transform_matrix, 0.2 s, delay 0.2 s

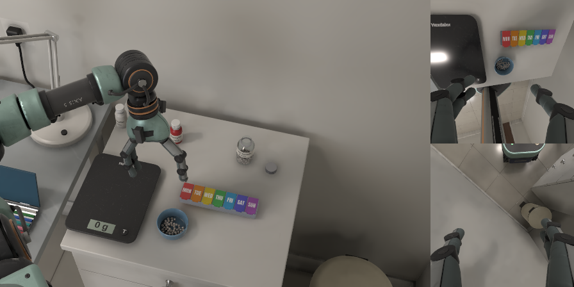R 656 -236 208, 0 0 -100, 0 100 0, 126, tips 0 -75 146, 12 74 147, -12 74 147. L 417 452 171, -3 -32 -95, 64 -74 23, 95, tips 0 58 146, 12 -54 147, -12 -54 147. Camera 146 -190 1175, 33 51 -80, 86 -51 2
right matrix: -1.000 0.000 -0.002 0.656 0.000 1.000 -0.002 -0.236 0.002 -0.002 -1.000 0.208; gripper: 0.126; thumb: 0.000 -0.075 0.146; index: 0.012 0.074 0.147; middle: -0.012 0.074 0.147
left matrix: 0.770 0.637 -0.034 0.417 0.595 -0.737 -0.320 0.452 -0.229 0.226 -0.947 0.171; gripper: 0.095; thumb: 0.000 0.058 0.146; index: 0.012 -0.054 0.147; middle: -0.012 -0.054 0.147

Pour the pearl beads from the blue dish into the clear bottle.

right matrix: -1.000 0.000 -0.001 0.656 0.000 1.000 -0.001 -0.236 0.001 -0.001 -1.000 0.207
left matrix: 0.381 0.924 -0.022 0.420 0.782 -0.334 -0.526 0.428 -0.494 0.183 -0.850 0.126; gripper: 0.090; thumb: 0.000 0.054 0.146; index: 0.012 -0.053 0.147; middle: -0.012 -0.053 0.147
